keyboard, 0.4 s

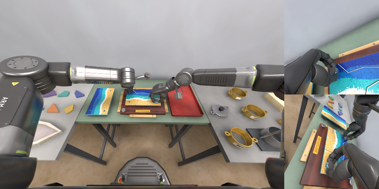R 90 461 357, 1 100 0, -96 1 28, 16, tips 14 30 124, 24 61 126, 6 63 125, -10 43 56, -22 42 51. L -79 458 443, 1 100 0, 28 0 -96, 17, tips 15 -31 125, 24 -62 125, 6 -63 125, -10 -43 56, -22 -42 51. Base. Head 0 46. Camera 525, 0 75 66, 100 0 0

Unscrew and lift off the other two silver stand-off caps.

R> q32 x15 thumb 1 0 0 L> q32 x15
